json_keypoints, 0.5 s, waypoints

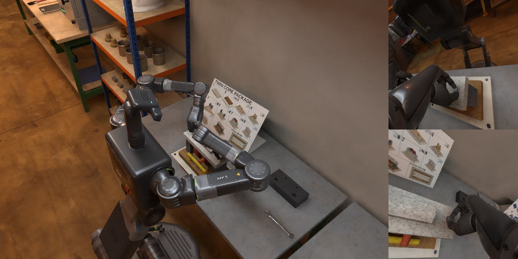R 372 -76 1059, 0 -1 -100, 97 -24 0, 2, tips 13 35 124, 16 58 125, 7 45 63, -10 43 56, -22 42 51. L 365 162 1059, 0 0 -100, 81 59 0, 1, tips 15 -36 124, 16 -59 124, 7 -45 63, -10 -42 56, -22 -41 51. Base. Camera -285 -828 2185, 40 60 -69, 83 -56 0
{"right": {"points": [372.2, -75.4, 1179.1, 361.9, -73.6, 1059.0, 382.9, -78.9, 1059.1], "thumb": [13.5, 35.1, 124.3], "index": [15.9, 58.4, 124.5], "middle": [6.8, 45.2, 62.7], "ring": [-10.2, 42.6, 55.9], "little": [-21.7, 42.2, 51.0]}, "left": {"points": [364.4, 163.0, 1179.3, 373.2, 168.7, 1059.2, 356.0, 156.2, 1059.3], "thumb": [14.6, -35.7, 123.5], "index": [15.9, -58.9, 124.3], "middle": [7.0, -44.9, 62.9], "ring": [-10.3, -41.9, 56.4], "little": [-21.6, -41.0, 51.2]}, "base": [0.0, 0.0, 0.000]}

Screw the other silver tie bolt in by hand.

{"right": {"points": [373.8, -74.2, 1177.2, 363.0, -72.0, 1057.1, 385.6, -77.6, 1057.3], "thumb": [13.9, 33.6, 124.4], "index": [15.8, 60.0, 124.6], "middle": [6.8, 44.5, 63.2], "ring": [-9.8, 41.4, 57.0], "little": [-21.0, 41.3, 51.5]}, "left": {"points": [365.3, 162.9, 1178.4, 374.5, 170.2, 1058.4, 356.1, 156.5, 1058.4], "thumb": [14.6, -34.7, 123.5], "index": [15.9, -60.6, 124.5], "middle": [6.9, -44.7, 63.5], "ring": [-10.5, -42.1, 56.2], "little": [-21.2, -41.0, 51.1]}, "base": [0.1, -0.1, 0.000]}
